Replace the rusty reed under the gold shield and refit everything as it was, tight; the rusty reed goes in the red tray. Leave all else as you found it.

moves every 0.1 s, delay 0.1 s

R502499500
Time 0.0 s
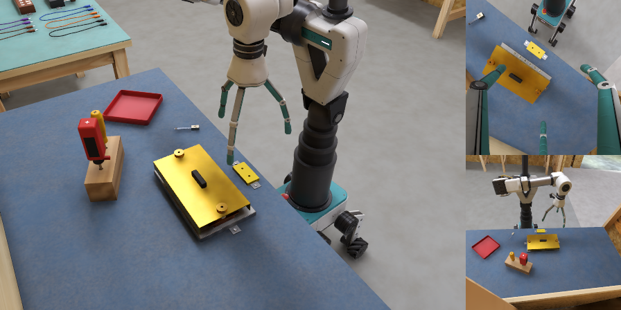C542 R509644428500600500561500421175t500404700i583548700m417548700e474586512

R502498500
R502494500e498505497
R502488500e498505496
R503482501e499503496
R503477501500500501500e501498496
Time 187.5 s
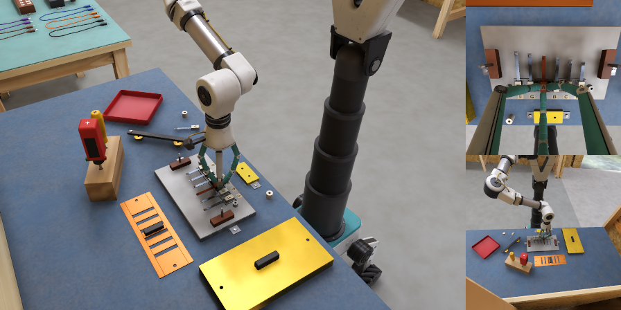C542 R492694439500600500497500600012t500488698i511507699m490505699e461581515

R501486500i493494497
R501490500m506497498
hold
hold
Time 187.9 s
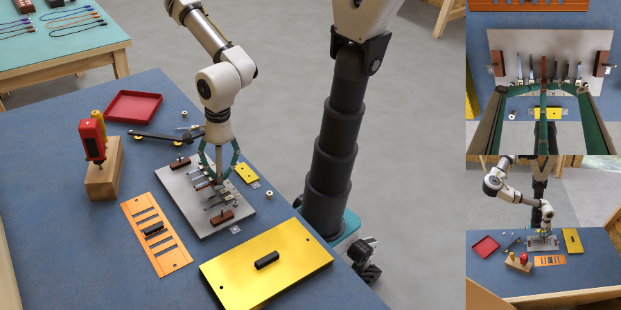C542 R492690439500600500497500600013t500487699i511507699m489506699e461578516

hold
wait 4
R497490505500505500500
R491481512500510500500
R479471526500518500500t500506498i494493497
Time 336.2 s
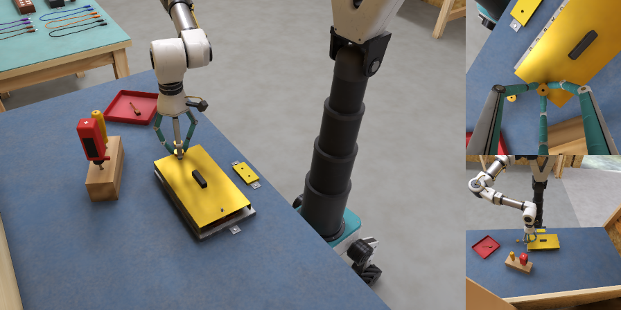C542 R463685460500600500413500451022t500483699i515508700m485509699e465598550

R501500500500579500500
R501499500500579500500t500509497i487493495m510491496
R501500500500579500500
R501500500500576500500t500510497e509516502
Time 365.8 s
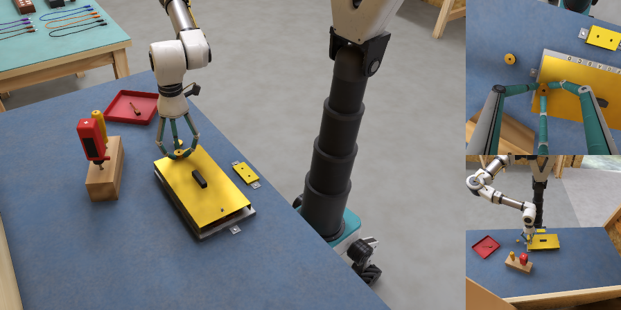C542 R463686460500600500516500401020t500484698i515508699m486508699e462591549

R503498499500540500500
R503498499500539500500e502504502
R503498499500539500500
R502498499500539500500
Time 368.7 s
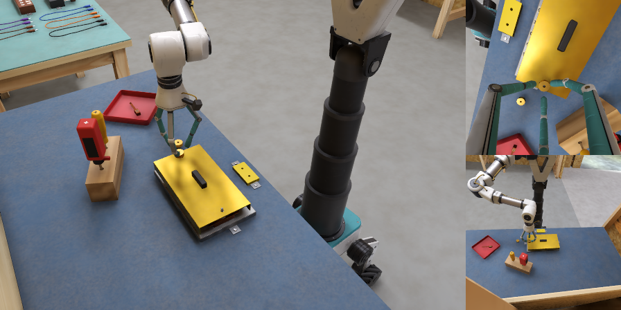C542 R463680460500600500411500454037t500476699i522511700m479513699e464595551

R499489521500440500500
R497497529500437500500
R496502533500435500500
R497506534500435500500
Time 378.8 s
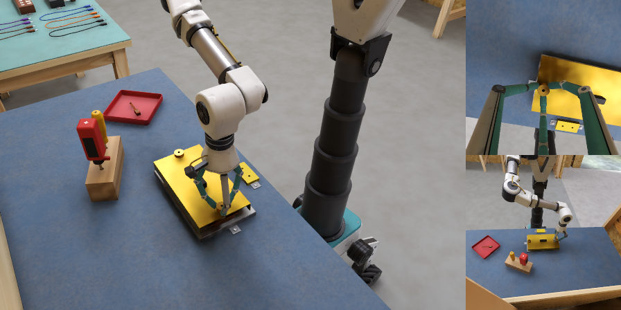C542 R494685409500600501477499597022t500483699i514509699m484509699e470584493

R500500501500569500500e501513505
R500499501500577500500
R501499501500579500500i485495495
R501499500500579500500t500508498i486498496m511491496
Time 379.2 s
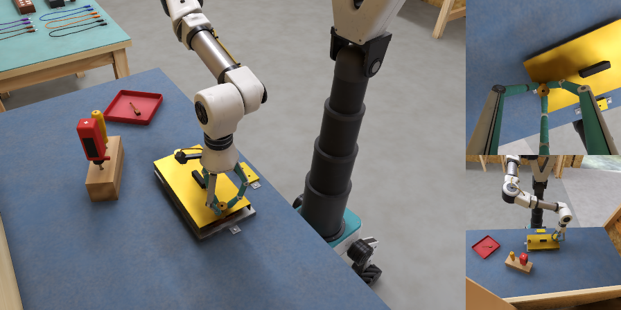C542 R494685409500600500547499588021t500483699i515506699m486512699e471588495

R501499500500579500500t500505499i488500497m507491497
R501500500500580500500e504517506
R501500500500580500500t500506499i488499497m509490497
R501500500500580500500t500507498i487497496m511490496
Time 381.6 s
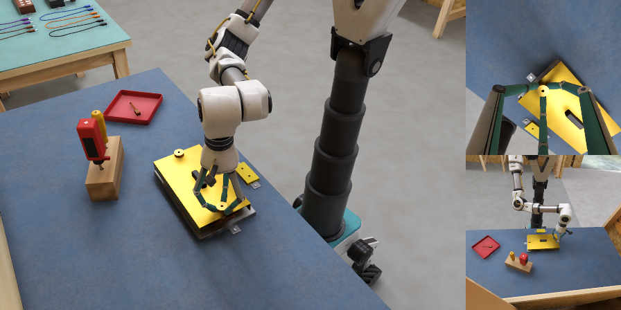C542 R494685409500600500428500570022t500483699i513508699m483509699e498629499

Ri485499495m513490495
hold
R501499500500500500500
hold
Ri486498496
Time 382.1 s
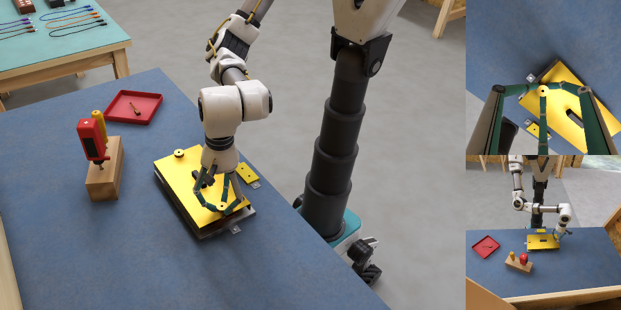C542 R494685409500600500429500570022t500483699i513508699m483509699e498630499

hold
R501499500500500500500
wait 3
R502499501501494500500t500507498i491499498m510493497
R503500502501485500500t500502499i497500499m503498499
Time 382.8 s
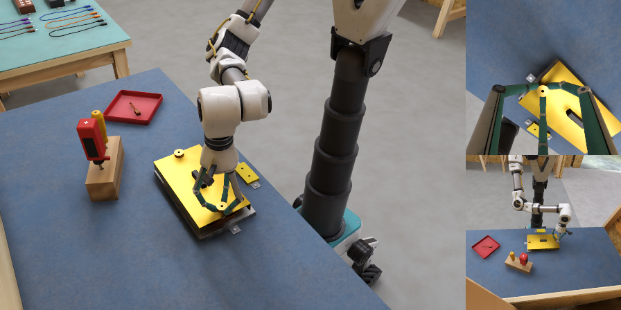C542 R494685409500600500429500571022t500483699i513508699m483509699e498629499

R503500502501465501500t500499500i501500500m499500500
R503500502500445500500t500499500i501501500m499501500
R502499501500430500500t500499500i501501500m498502500e471477504
R501499500500424500500t500498500i501500500m498502500
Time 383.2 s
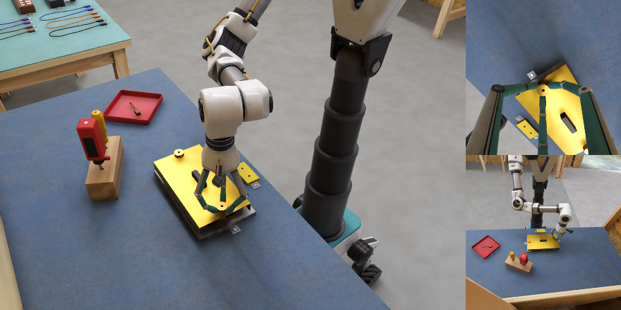C542 R494685409499600500407499538026t500481699i515510699m482509699e493626500

R501499500500422500500t500497500i502499499m498501500
R501499500500421500500m499500500
R501498501500421499500i502501500e475472501
R501498500500421499500m501500500
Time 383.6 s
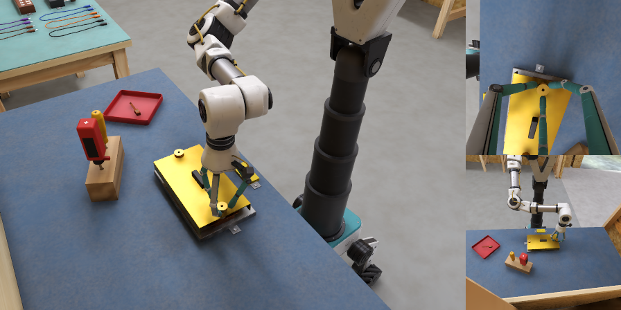C542 R494685409499600500407499464031t500478699i517510699m480511699e486619501

R501499500500421500500
R501499500500421500500i501501500
R501499500500421500500i502501500m500501500
R501499500500421500500e485474496
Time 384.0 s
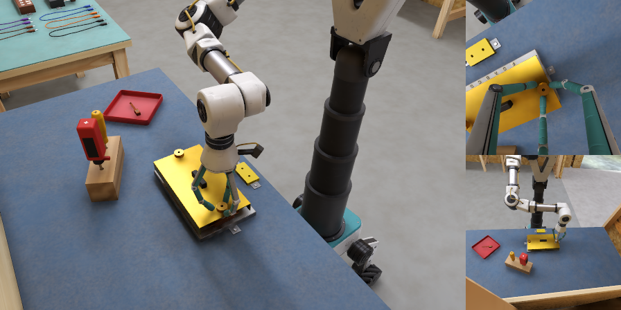C542 R494685409500600499478499402032t500477699i518511699m480511699e478609501

R501499500500421500500t500499500
R501498500500420500500
R501498500500420500500
R501498500500420500500
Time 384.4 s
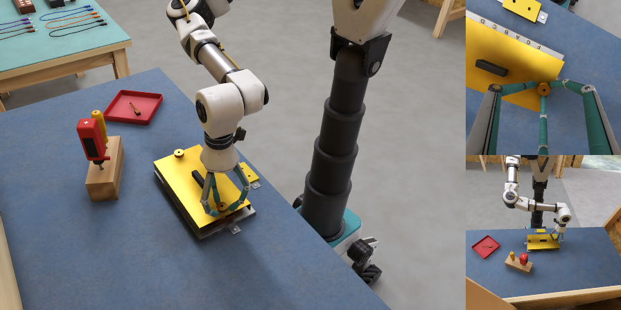C542 R494685410500600499552499415033t500477699i520512699m480511699e475603500

R501499500500421500500
R502499500500421500500e493478493
R502499500500421500500
R502499500500421501500
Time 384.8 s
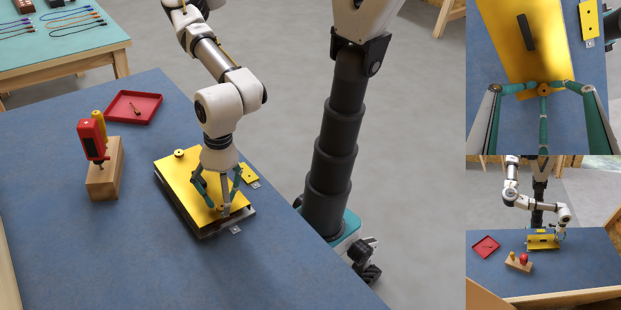C542 R494685410501600500600499497034t500476699i520512699m480511699e472595497

R501499500500421501500
R501499499500421500500
R502499500500420500500
R501499499500420500500e497481494
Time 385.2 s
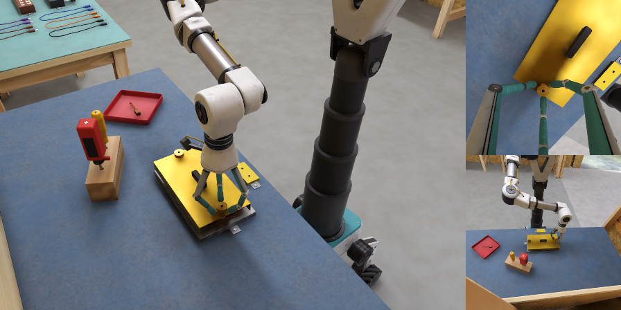C542 R494685410500600500574499567034t500476699i520512699m480511699e471591496

R502499500500420500500
R501498500500425500500
R501499501500445500500
R501499500500469500500
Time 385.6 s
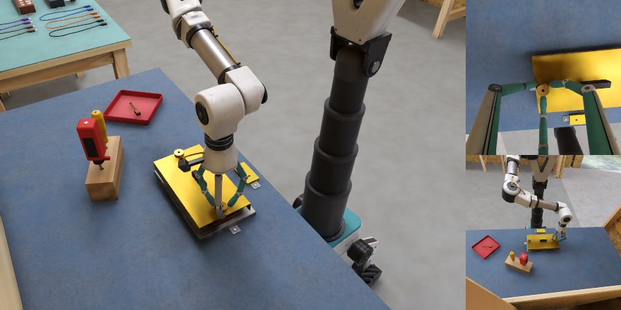C542 R494685410500600501496499600034t500476699i520512699m480511699e470585494

hold
hold
hold
hold
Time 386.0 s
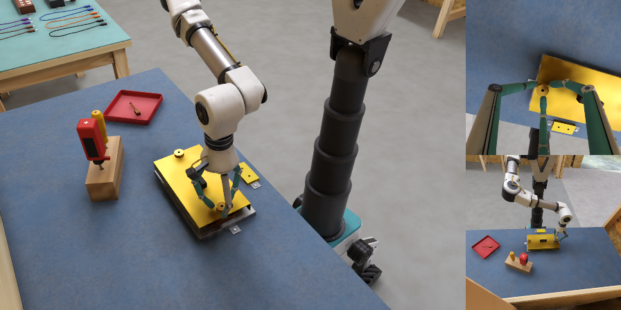C542 R494685410500600501470499595034t500476699i520512699m480511699e470584493

R502499500500503500500t500504500i497498500m504498500
R502499500500506500500
R502499500500508500500t500504500i497498500m504498500
R501499500500509500500t500504500i497498500m504498500
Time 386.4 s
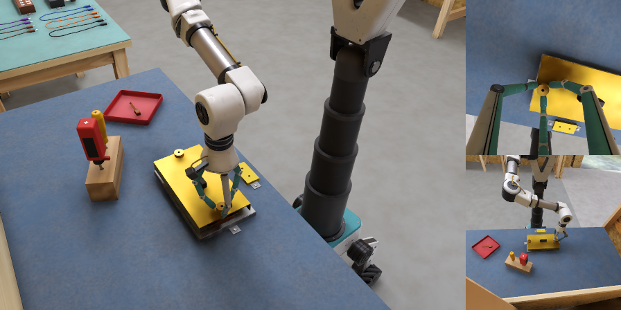C542 R494685410500600501473499596027t500480699i517510699m483510699e470584493

R501499500500509500500t500500501i497498500m499500500
R501499500500513501500t500499500i497498501
R501499500500531501500t500503499i498499500m504497499
R501499500500551500500t500509498i494497498m511493497e501508503
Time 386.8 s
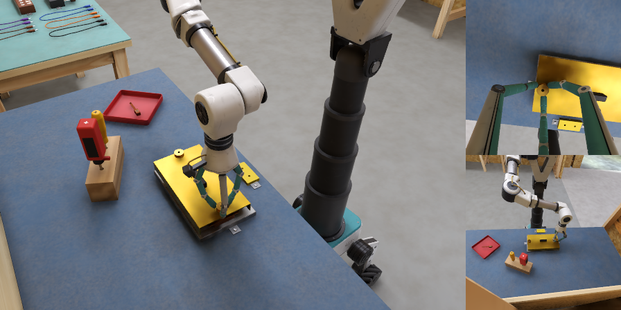C542 R494685410500600501485499599026t500480700i515508700m483511700e470585494

R501500500500567500500t500510497i492496496m512492496
R501499500500575500500i491497496m509492496
R501499500500578500500
R501499500500579500500t500507498
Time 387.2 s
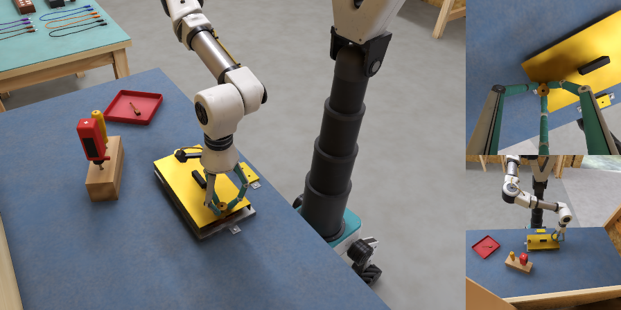C542 R494685409501600500553499585022t500483699i515507699m485511699e471588495

R501499500500578500500i491498497e503516506
R501499500500578500500
R501499500500578500500
R501499500500579500500
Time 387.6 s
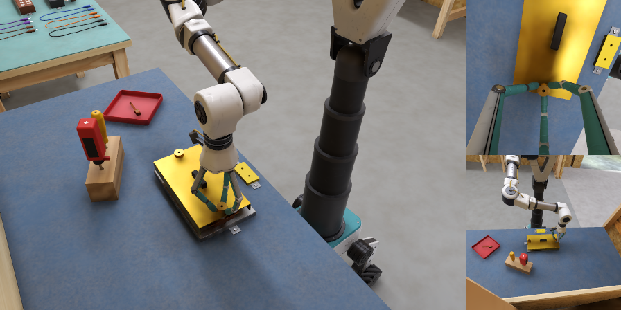C542 R494685410501600500599499515023t500483699i515508699m485511699e472594497

R501499500501579500500
R501499500501579500500e507519504
R501499500501579500500i489497497m508490497
R501499500500578501500
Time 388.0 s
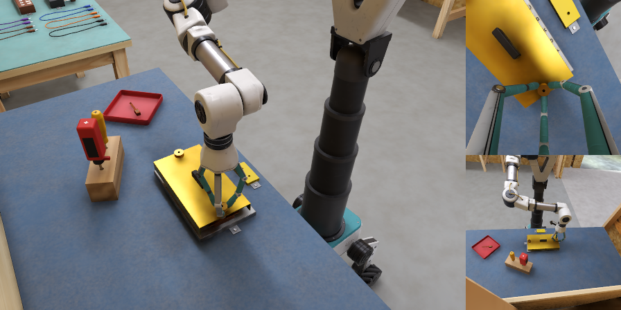C542 R494685410501600500575499434023t500483699i515508699m485511699e474600499

R501499500500578501500t500507498i487497496m510489496
R501499500500578501500t500509498i485496496m511489496
R501499499500579500500t500510497i484495495m512489495e513522503
R500499499500579500500
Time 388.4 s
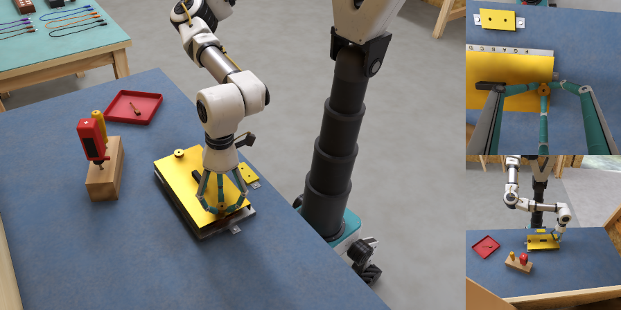C542 R494685410500600499498499400022t500483699i515509699m485509699e477607500

R500499500500579500500
R500499500500579500500m513491495
R500499500500579501500
R500499500500578501500e521524500
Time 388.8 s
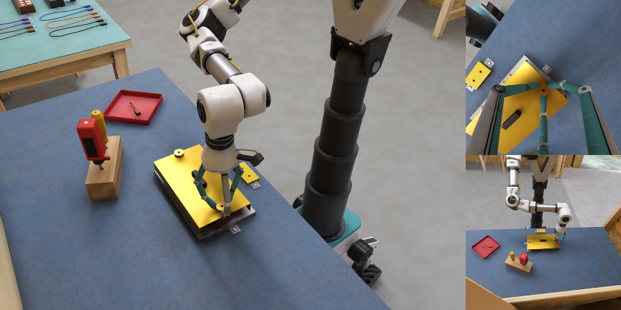C542 R494685409500600500422500437022t500482699i515508699m485509699e482615501

R500499500500578501500
R500499500500578500500
R500499501500579500500e527523497
R500499501500575500500t500509497i487498496m511492496
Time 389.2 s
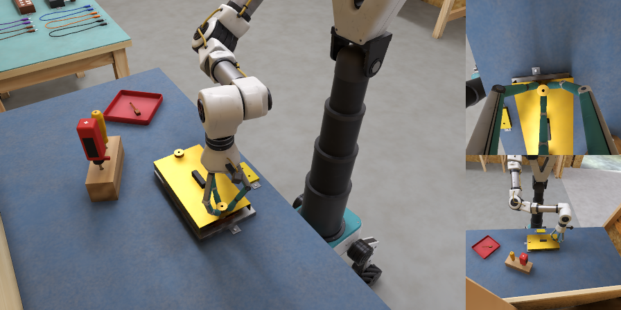C542 R494685409500600500402500518022t500482699i515507699m485509699e490623501

R501499501501555501500t500510497i486498496m512491496
Rt500511496i485497495m513491495
hold
Rt500511497
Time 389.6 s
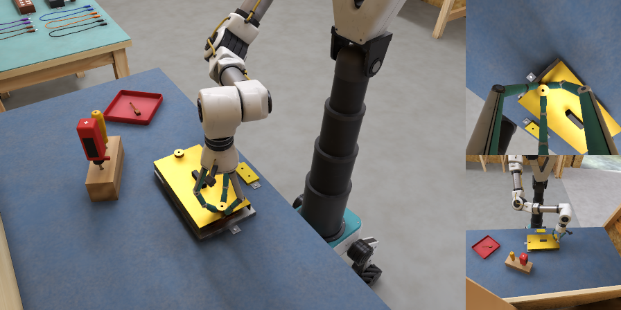C542 R494685409500600501428500569022t500482699i514507699m485509699e497629499

R501499501
R501499501500500500500
hold
R501499500
hold
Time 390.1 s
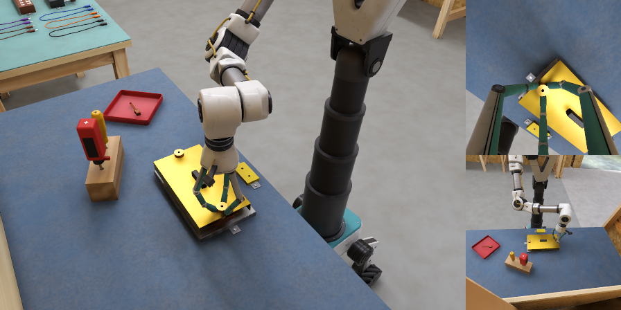C542 R494685409500600501429500570022t500482699i514507699m485509699e498629499

hold
hold
R501499501500494500500t500507498i492499497m509495497
R502499501500486500500t500501500i499500500m502499500
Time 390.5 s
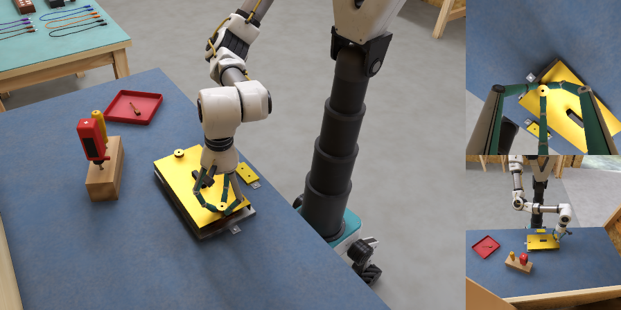C542 R494685409500600501429500570022t500482699i514507699m484509699e498629499

R502499501500466501500t500499500i501500500m499500500
R502499501500445501500t500499500i501501500m499501500
R501499500500430500500t500499500i501501500m498502500e471476504
R501499500500423500500t500498500i502501500m498502500
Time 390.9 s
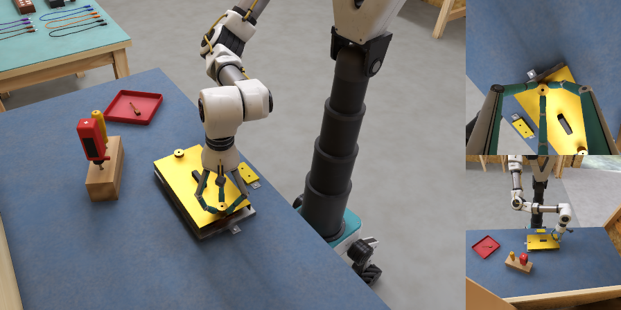C542 R494685410499600500404499528027t500479700i516509699m482509700e493625500

R501499500500421499500t500497500i502501500
R502499500500421499500m499501500
R502499500500421499500t500500499i502501500m499501500e476473500
R502499500500421500500t500501500i502501500
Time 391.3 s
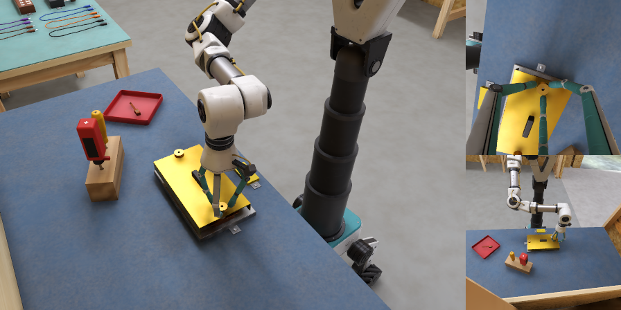C542 R494685410499600500411499454032t500477700i518510699m481511700e486619501

R501499500500421500500t500500501
R501499500500421500500t500499500i501501500
R501499500500421500500
R501499500500421500500e486474496
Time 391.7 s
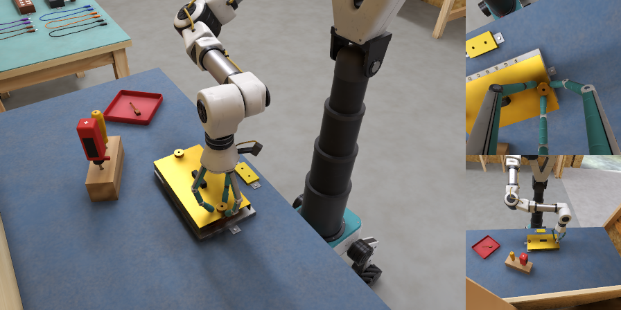C542 R494685409500600499478499402034t500477699i520511699m480511700e480611501

R502499500500420500500
R502498500501420500500
R502499500501421500500
R501499500500421500500
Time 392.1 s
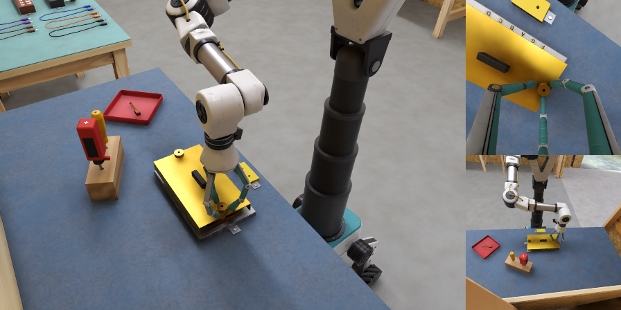C542 R494685410500600499561499421034t500476699i520512699m480511700e475603500

R501499500500421500500
R501499500500421500500e492478494
R501498500500420500500
R502499500500420500500
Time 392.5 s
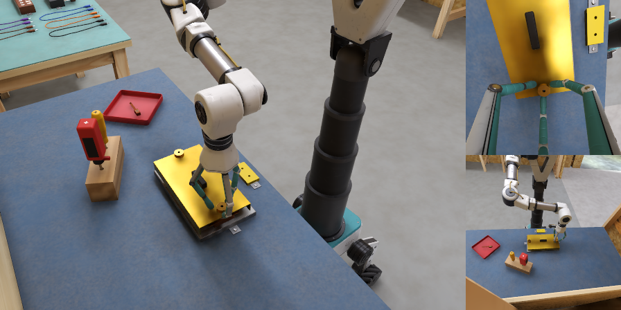C542 R494685410501600500600499496034t500476699i520512699m480511700e473596498

R502499500500420500500
R502499500500421500500
R502499500500421500500
R501498499500421500500e498482492
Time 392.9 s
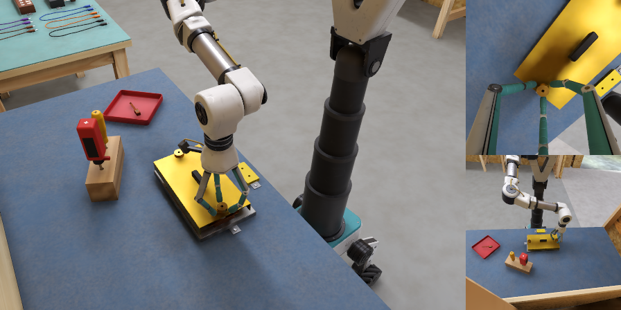C542 R494685410501600500558499581034t500476699i520512699m480511700e471589495

R501499500500421500500
R501498500500425500500
R501499501500445500500
R501499500500468500500
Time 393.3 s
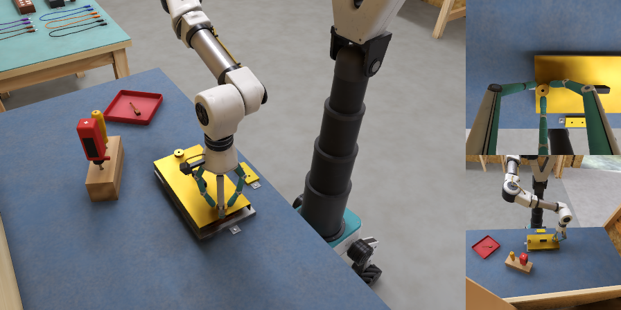C542 R494685410500600501488499599034t500476699i520512699m480511700e471585494

hold
hold
hold
hold
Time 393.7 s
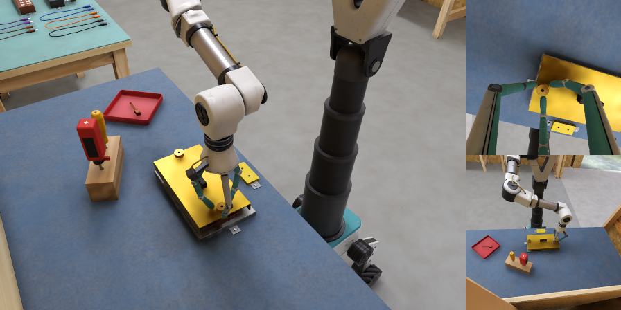C542 R494685410500600501469499595034t500476699i520512699m480511700e470584493

R502499500500503500500t500504501i496498501m505497500
R502499500500506500500
R502499500500509500500t500505500i496497500m505497500
R501499500500510500500t500506500i495497500m501500500
R501499500500510501500t500501499i495497499
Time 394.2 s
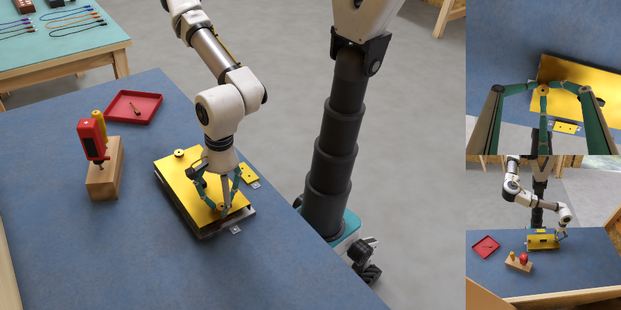C542 R494685410500600501475499597025t500480700i516509700m484510700e470584493

R501499500500513501500t500503499i498499499m503497499
R501499500500530500500t500507498i493496497m509493497e500504502
R501499500500551500500t500512497i489494496m514490495
R501499500500567500500t500513496i486492495m516489494
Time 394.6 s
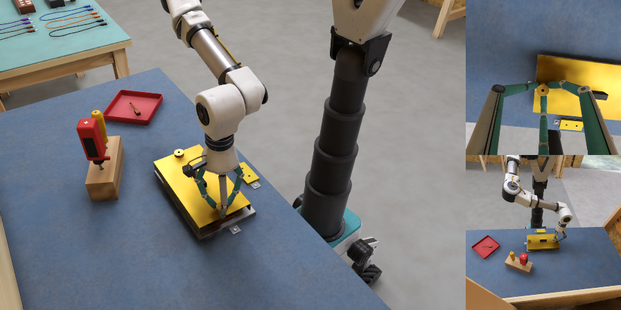C542 R494685410500600501490499599024t500481700i515508700m484510700e471585494

R501499500500575500500
R500499500500578500500e502515506
R500499500500578501500m515489494
R501499500500578501500
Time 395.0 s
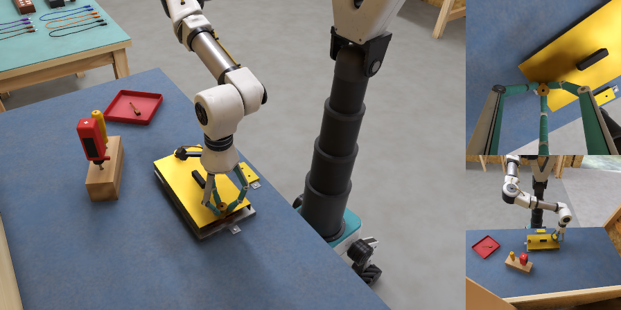C542 R494685410501600500562499578022t500482699i514508700m485510700e471589495

R501499500500578501500
R501499500500579500500
R500499500500579500500e505518506
R500499500500579500500
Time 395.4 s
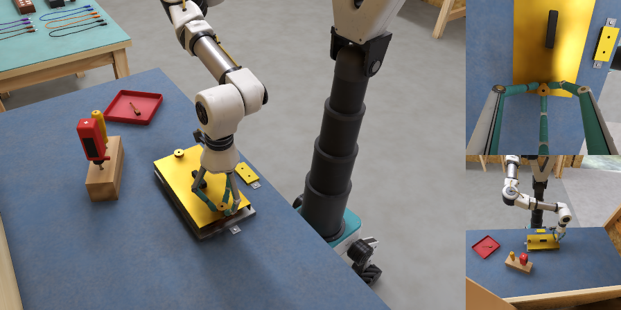C542 R494685409501600500600499504022t500483699i514509700m485510700e472595497

R500499500500579500500
R501499500500579500500t500510497i485492494
R501499500500578500500
R501499500500578500500e510520504
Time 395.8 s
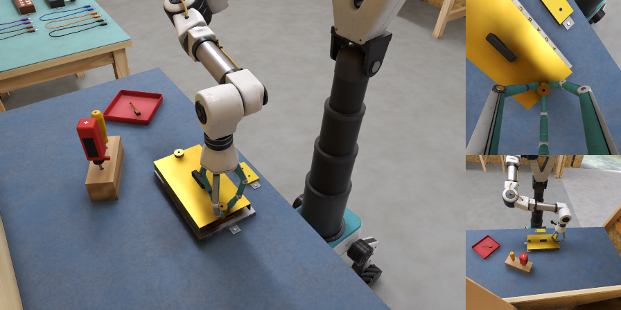C542 R494685409501600499559499419022t500483699i515508700m486510700e475604500

R501499500501578500500
R501499500500579500500
R501499500500579500500
R501499500500579500500i483494494m513489494
